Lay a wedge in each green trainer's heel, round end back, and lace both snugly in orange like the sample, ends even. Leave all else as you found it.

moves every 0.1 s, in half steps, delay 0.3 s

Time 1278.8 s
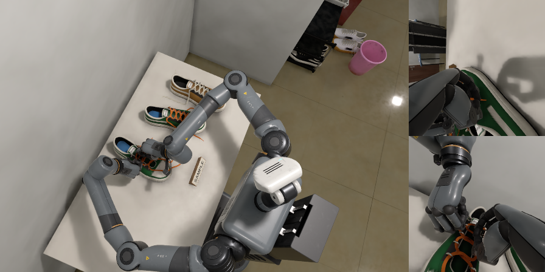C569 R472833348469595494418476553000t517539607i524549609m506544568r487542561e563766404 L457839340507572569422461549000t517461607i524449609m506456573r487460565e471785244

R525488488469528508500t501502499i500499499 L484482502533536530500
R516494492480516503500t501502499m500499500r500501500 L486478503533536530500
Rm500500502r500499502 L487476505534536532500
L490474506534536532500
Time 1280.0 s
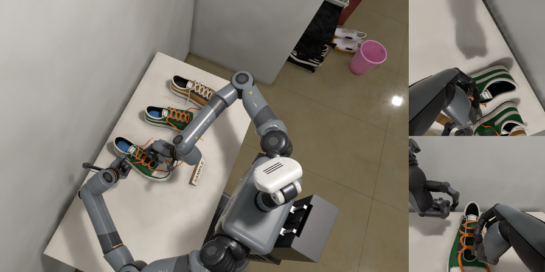C569 R478829344458587475436491576000t517539607i524550609m506544568r487541561e568770405 L452821344544524586512403521000t517461607i524450609m506456569r487459562e474787229

L507476517534536532500
L508478516536536531500
L508480516532532528500i500501499
L505488509519520516500
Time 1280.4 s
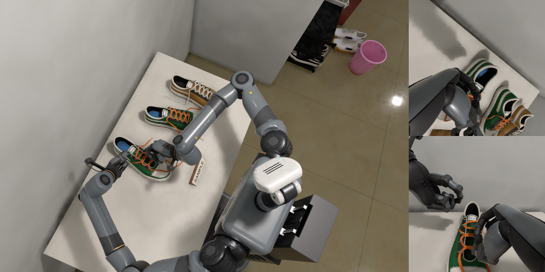C569 R478829344458587476436491576000t517539607i524550609m506544568r487541561e568770405 L454816347563516576536407489000t517461607i524450609m506456569r487459562e476791230

hold
L500500500
hold
hold
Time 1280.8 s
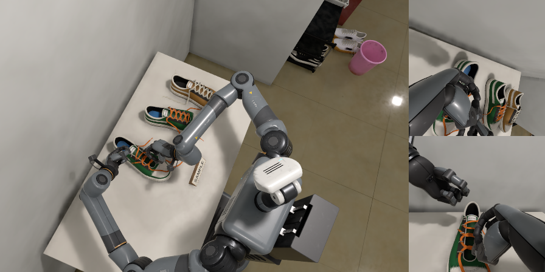C569 R478829344458587476436491576000t517539607i524550609m506544568r487541561e568770405 L455813349572513568544416469000t517461607i524449609m506456569r487459562e477794232

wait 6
Lt500500499i500500499
Lt500503500i500496500m500500503r500500502
Lt500507500i501491500m500500505r500501504
Li501491501m500500505r500501505
hold
hold
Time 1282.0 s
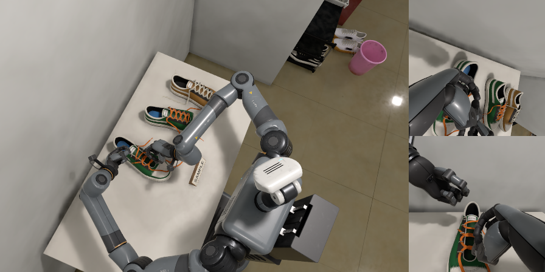C569 R478829344458587476436491576000t517539607i524550609m506544568r487541561e568770405 L455813349572513568544416470000t517463607i525446608m506456572r487459563e477794232

hold
hold
R505500513514490497500 L500488500498498501500
R511502534534472493500 L497468499497496497500
R502508532541464490500 L499470496487488490500
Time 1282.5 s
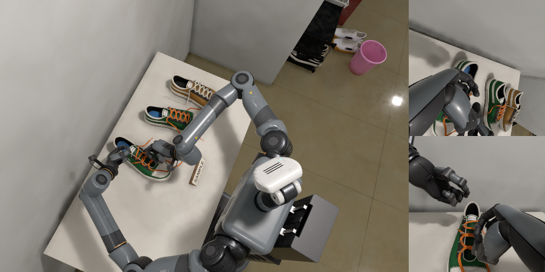C569 R479829344458588476435490576000t517539607i524550609m506544568r487541561e568770405 L455813349572514568544415470003t517468607i525439609m506456574r487460567e477794232

R484520508539468489500 L503492492478478481500
R468528484531474492500 L504510488472472477500
R462534474522482496500 L503514486468468474500
R471536479512490498500t500501499 L504514488468468472500
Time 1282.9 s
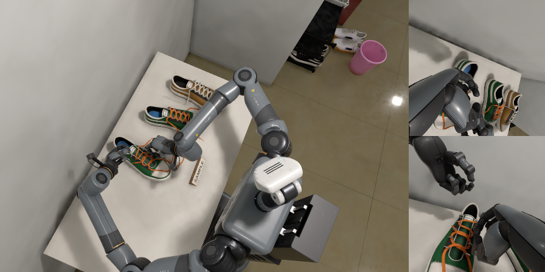C569 R478833349469595494419477553000t517539607i524550609m506544568r487541561e568765406 L456809348565515574538409485003t517468607i525439609m506456574r487460567e475790230

R486534491 L507514491468468472500
R493524503 L507512491468468474500
R491510510500500500500 L507512491466468474500
R487498511t501503499i500497498m500500501 L506512489466468474500
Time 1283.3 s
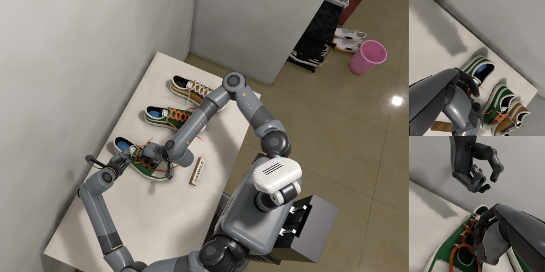C569 R472839345471596499415474546000t516539607i524550609m506544568r487541561e560769402 L456812346551521583521403512003t517468607i525439609m506456574r487460567e473785228

R485494512t501504498i499495497m500500499r500500499 L505512490468468474500
R489496511m500500497r500501497 L505512492468468472500
R495498504 L506514493468468472500
Rt502504499i500496498m500500497 L506512493468468474500
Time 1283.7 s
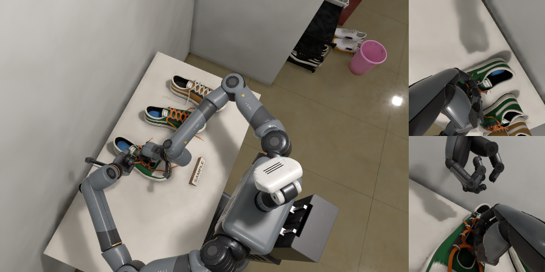C569 R470840348471596499415474546000t516540607i524550608m506544569r487541561e559769401 L456815344535533587496407537003t517468607i525439609m506456574r487460567e471781230

Rt501503500i500498499m500501499 L506512493468468474500
Rt501502500m500500501r500499501 L506512493468468472500
Ri500498499m500500503r500499502 L503512492468466472500
L503512492466468474500
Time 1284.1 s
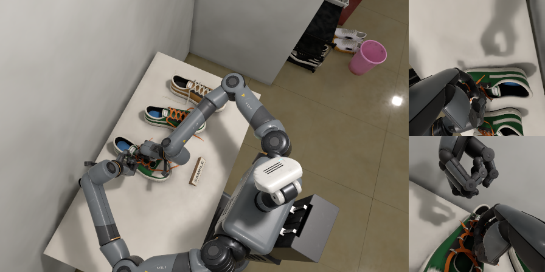C569 R469840348471596499415474546000t517540607i524549608m506544565r487542558e559768401 L457819342523548585467422553003t517468607i525439609m506456574r487460567e470779235

Rm500500502r500500502 L504512494468468474500
L504512494468468474500
Rm500500501 L504512494468468474500
L504512494468468474500
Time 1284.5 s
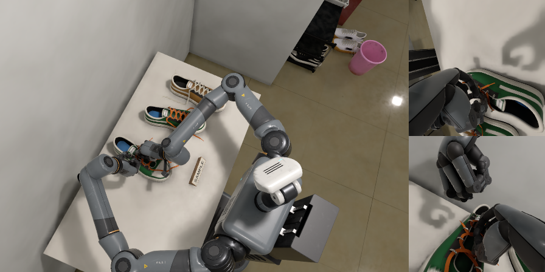C569 R469840348471596499415474546000t517539607i524550609m506544568r487541560e559768401 L458823340513566574436449557003t517468607i525439609m506456574r487460567e469778241

L504514494468468472500
L501508497477476479500
hold
L502502499497498499500
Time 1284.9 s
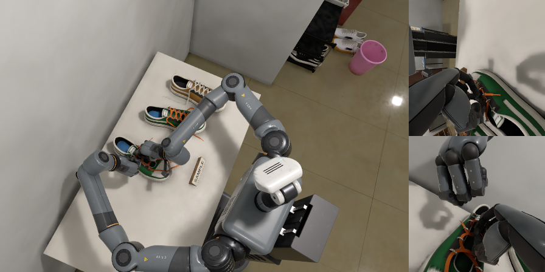C569 R469840348471596499415474546000t517539607i524550609m506544569r487542561e559768401 L458825338512578561417474549003t517468607i525439609m506456574r487460567e469778247

hold
hold
L499512498505502502500
L498530494510504505500
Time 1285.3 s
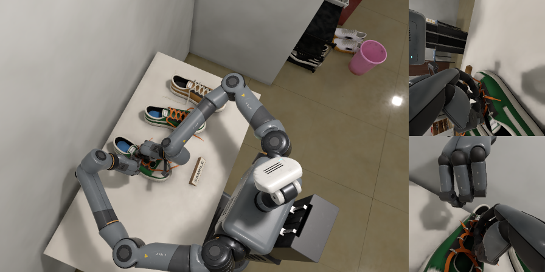C569 R469840348471596499415474546000t517539607i524550609m506544569r487542561e559768401 L459826338512581558414480546003t517468607i525439609m506456574r487460567e469779248

L497540493514506508500
L497542493516506507500
L497538499513506506500
L500532504508504503500
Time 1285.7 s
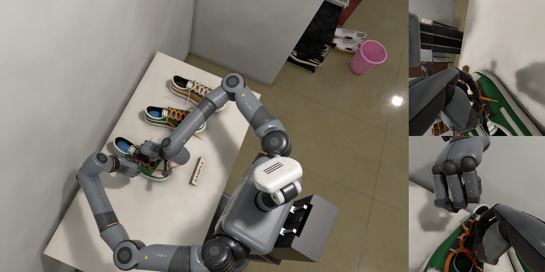C569 R469840348471596499415474546000t517539607i524550609m506544569r487542561e559768401 L458831337511577563416474547003t517468607i525439609m506456574r487460567e470781245

L502524510503502503500
L503520514
L503514514
L502512512
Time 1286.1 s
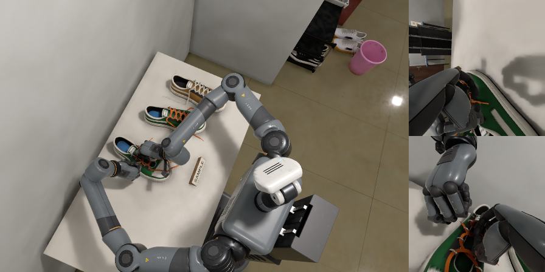C569 R469840348471596499415474546000t517539607i524550609m506544569r487542561e559768401 L458838338511573567418468548003t517468607i525439609m506456574r487460567e471785244

L501508508
hold
hold
hold
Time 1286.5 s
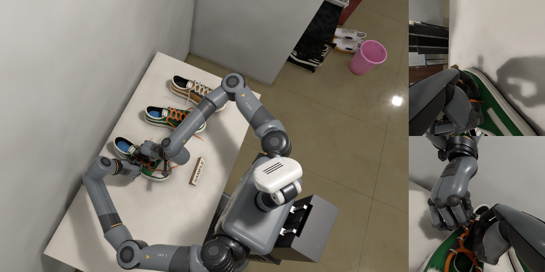C569 R469840348471596499415474546000t517539607i524550609m506544569r487542561e559768401 L458841341511573567418468548003t517468607i525439609m506456574r487460567e472786247

L500500500
L501502502
hold
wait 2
L500500500
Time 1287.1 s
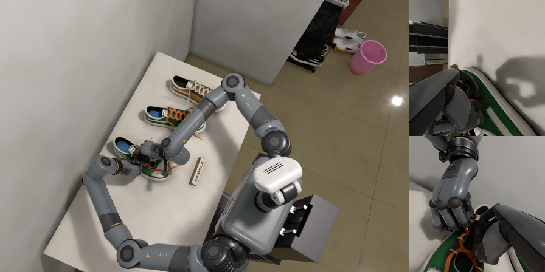C569 R469840348471596499415474546000t517539607i524550609m506544569r487542561e559768401 L458841341511573567418468548003t517468607i525439609m506456574r487460567e472786247

L501502502
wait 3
L502500499t501494501i500505500
L504502499
Lt500495500i499505499
Lt500496500i500506500
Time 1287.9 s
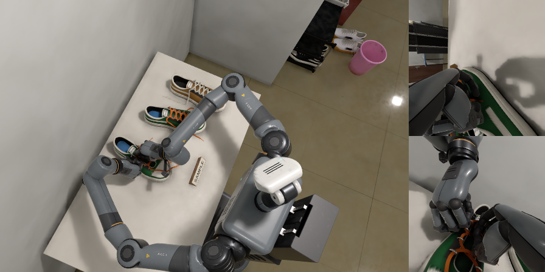C569 R469840348471596499415474546000t517539607i524550609m506544569r487542561e559768401 L459842341511573567418468548002t517467607i525440609m506456574r487460567e472786248

hold
Lt500497500i499504500
Lt500500499i500501499
Lt501497498i500504498m500500499r500500498
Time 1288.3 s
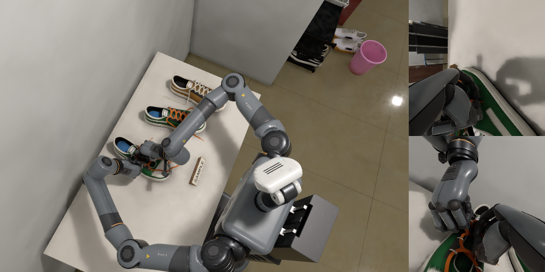C569 R469840348471596499415474546000t517539607i524550609m506544569r487542561e559768401 L459842341511573567418468548000t517461608i524447609m506456574r487460567e472786247

Lt501495497i500505497m500500497r500500497
L501498497r500500497
L499490492m500500497r500500497
L499482486m500500497r500500497
L498484490m500500497r500500497
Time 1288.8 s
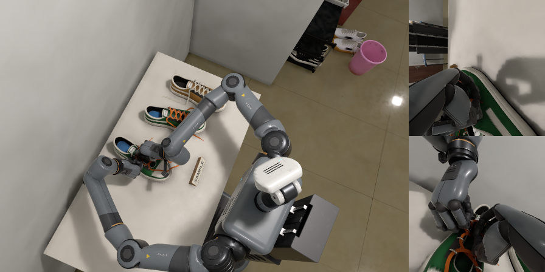C569 R469840348471596499415474546000t517539607i524550609m506544569r487542561e559768401 L459842341511573567418468548000t517460607i524449609m506456573r487460565e472786247

Lm500500497r500500497
Lm500500497r500500497
Lm500500497
Lm500500497r500499498
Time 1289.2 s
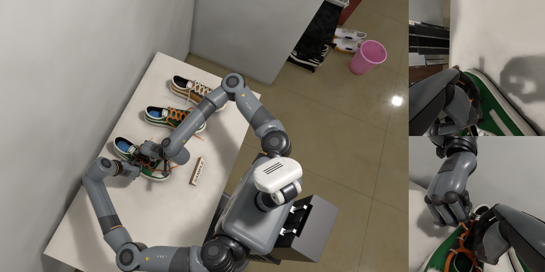C569 R469840348471596499415474546000t517539607i524550609m506544569r487542561e559768401 L459839339511573567418468548000t517460607i524449609m506456569r487460561e471785245

Lm500500497
Lm500499498r500499499
Lr500499499
Lm500499499r500499499
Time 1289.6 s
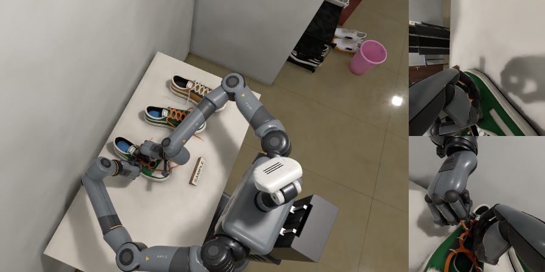C569 R469840348471596499415474546000t517539607i524550609m506544569r487542561e559768401 L459839339511573567418468548000t517460607i524449609m506456565r487459558e471785245

Lr500499499
Lr500499499
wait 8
R501498502
R505482502498500501500
R509466501496504501500 L499498498
R516464496488510502500t501503499 L497492493507506506500
R521472494478518504500i500497498 L491486488515514511500
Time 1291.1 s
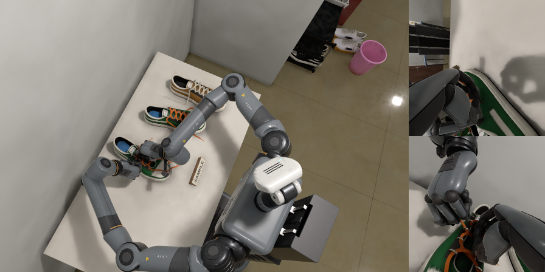C569 R469840348471596499415474546000t517539607i524550609m506544569r487542561e560768402 L459839339511573567418468548000t517460607i524449609m506455563r486457556e471785245

R524480491471524507500t501504498i500496498m500500499r500500499 L487484490523524521500
R527484485467528509500i500497498m500500498r500500498 L484484493530532527500
R528486485465528509500t502505498m500500497 L483482496533534530500
R527486487467528509500t501503499i500498499m500500497r500501498 L482482498534534532500
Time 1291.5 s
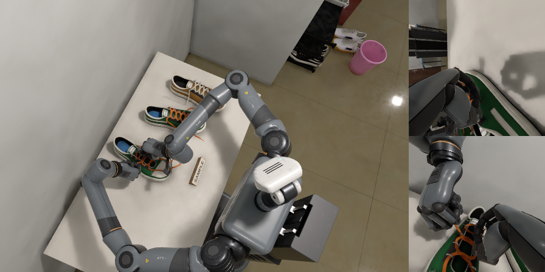C569 R473832347466594489422479559000t516540607i524549608m506544568r487542561e564767404 L457837337512567573427456552000t517460607i524449609m506455563r486457556e471784241

R516492492481518505500t501502499i500499499m500500499r500501500 L486478501536536531500
Rt501501499m500500501r500500501 L489476504536536531500
Ri500499499m500500503r500499502 L490474506534534532500
R500500500 L490474508534534532500
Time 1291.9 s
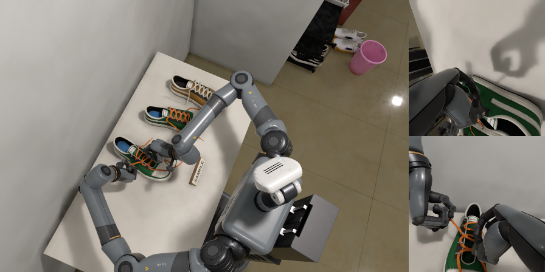C569 R478829344458588476435490576000t516540607i524550609m506544565r487542558e569771405 L454832337518553583451431554000t517460607i524449609m506455563r486457556e472783233

L494474511534536532500
Rr500500501 L499474513536536531500
L499474515535534529500
L500474517536534531500
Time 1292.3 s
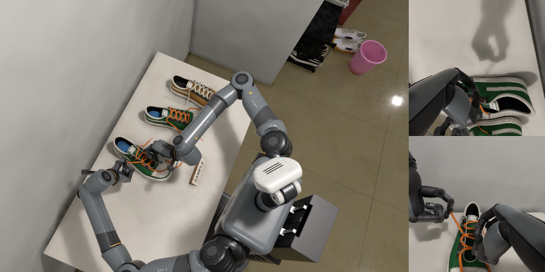C569 R478829344458587476436490576000t516540607i524550608m506544568r487541560e568771405 L452826339530536588483411542000t517460607i524449609m506455563r486457556e473784229

L503476518534536532500
Ri500499499 L503476518534536532500
L503478520536536531500
Rt501501499 L504478522536534531500
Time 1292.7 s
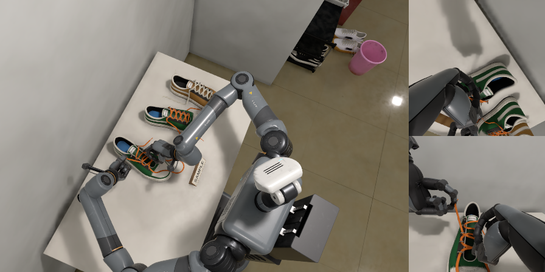C569 R478829344458587476436490576000t516540607i524550608m506544568r487541561e568771405 L453820342547522585514403518000t517460607i524449609m506455563r486457556e474787227

L507478523534534532500
L509480522533532530500
L505488513520520518500
L501496504507508506500
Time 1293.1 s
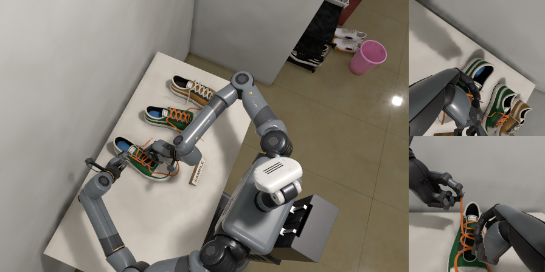C569 R478829344458587476436490576000t517539607i524550608m506544568r487541561e568771405 L454815346565515575537408486000t517460607i524449609m506455563r486457556e476792229

L500498500
hold
R500500500496502500500m500500501
R495496504482512505500t500499500i500502500m500500502r500499501
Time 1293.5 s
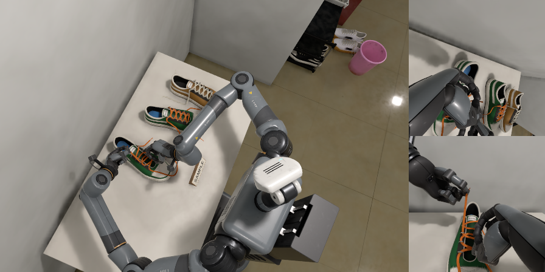C569 R478829344458587476436490576000t517539607i524550608m506544568r487541561e568771405 L455813349572514568544416470000t517460607i524449609m506455563r486457556e476793231

R490494508471524507500t500495501i501508501m500500505r500499504
R490492508465530509500t500492501i501511501m500500505r500499505
R490492508463532510500m500500505
R490494506461532511500
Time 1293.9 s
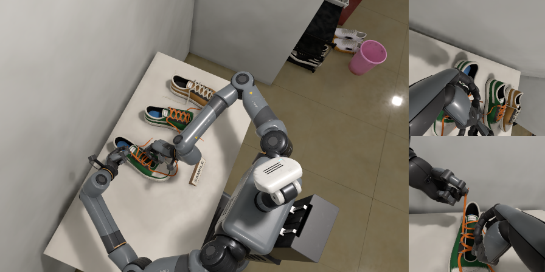C569 R477829344453583470443498582000t516538607i524553608m506544570r487541562e570773405 L455813349572514568544416470000t517460607i524449609m506455563r486457556e476793231

R490494506462530508500i500501500m500500501r500500501
R490494506462530508500
R490492506463532510500t501501500i500499500
R490492506463532510500
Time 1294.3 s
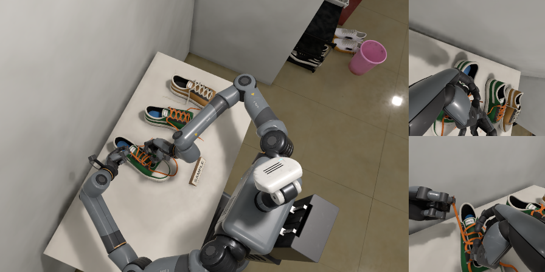C569 R475827345440571462461517591005t516532608i525561609m506544575r487540566e573778405 L455813349572514568544416470000t517460607i524449609m506455563r486457556e476793231

R490494506463530510500
R489494504463530510500
R489494504463530510500
R489494504463530510500
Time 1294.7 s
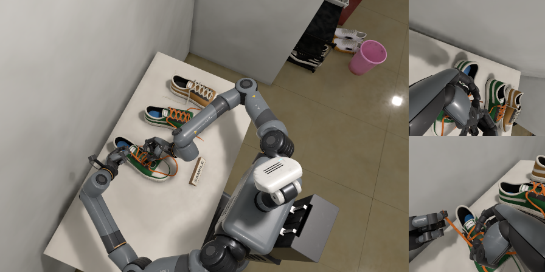C569 R471824347425552460483543588004t517532608i525561609m506544575r487540566e576784404 L455813349572514568544416470000t517460607i524449609m506455563r486457556e476793231

R488492502463530510500
R488492502462532508500
R490494502464530507500
R494496502479518506500
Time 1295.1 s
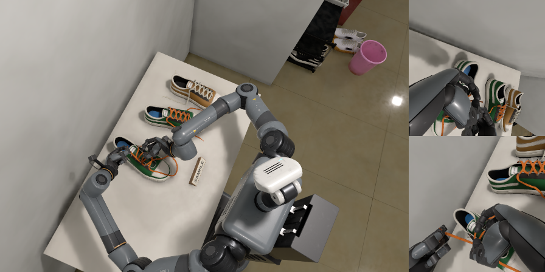C569 R469823348414538465496563577003t517532608i525561609m506544575r487540566e577790401 L455813349572514568544416470000t517460607i524449609m506455563r486457556e476793231

hold
hold
hold
R486504492
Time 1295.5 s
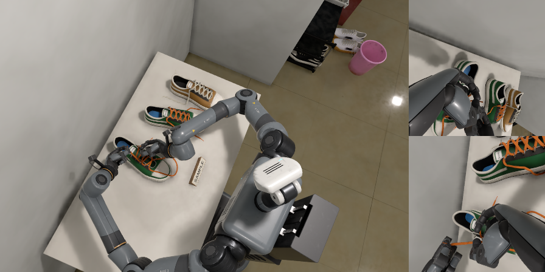C569 R467821349407527473504578563003t517532608i525561609m506544575r487540566e577795399 L455813349572514568544416470000t517460607i524449609m506455563r486457556e476793231

R472508487
R466508485
R470508488
R473508491
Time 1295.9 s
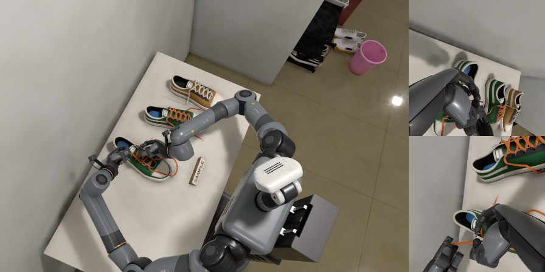C569 R464822348407527473504578563003t517532608i525561609m506544575r487540566e575796398 L455813349572514568544416470000t517460607i524449609m506455563r486457556e476793231

R478506493
R488502496
hold
hold
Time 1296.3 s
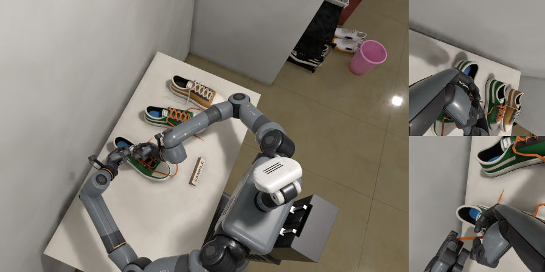C569 R458824345407527473504577563003t517532608i525561609m506544575r487540566e569797395 L455813349572514568544416470000t517460607i524449609m506455563r486457556e476793231

R502500499
Rt500502500i500497500
Rt500504500i500495500
Rt500504500i500495500
Rt500504500i500495500
Rt500503500i500495500
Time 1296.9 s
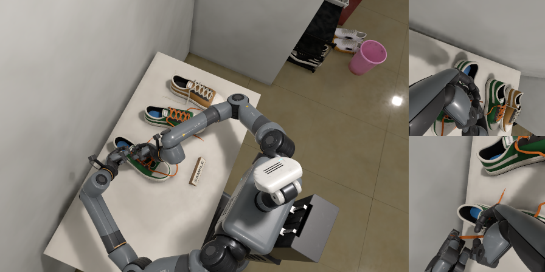C569 R457824345407527473504577563002t517533608i525559609m506544575r487540566e569797394 L455813349572514568544416470000t517460607i524449609m506455563r486457556e476793231

Rt500503500i500495500
Rt500504500i500495499
R499502498t500505499i500494498
R501504497t500505499
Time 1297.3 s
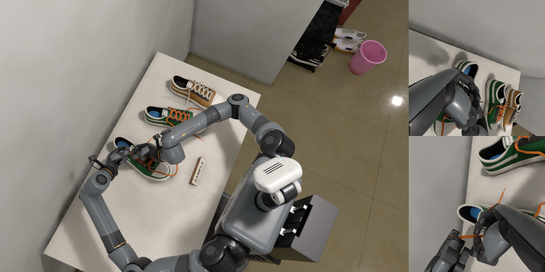C569 R457824345407527473504577563000t517537608i524552610m506544575r487540566e569797394 L455813349572514568544416470000t517460607i524449609m506455563r486457556e476793231

Rt500503498i500496497
Rt501505497i500494496m500500497r500500497
Rt501506496
Rm500500497r500500497
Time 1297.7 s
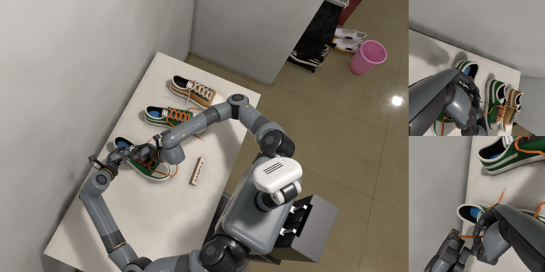C569 R457824345407527473504577563000t517538609i524552610m506544575r487540566e569797394 L455813349572514568544416470000t517460607i524449609m506455563r486457556e476793231

Rm500500497r500500497 Lt501496498
Rm500500497r500500497 Lt501499499i500501499m500501503r500501502
Rm500500497r500500497 Lt500504500i500495500m500502507r500501505
Rm500500497r500500497 Lt500508501i501491500m500501507r500502509
Rm500500497 Li501491500m500501508r500501508
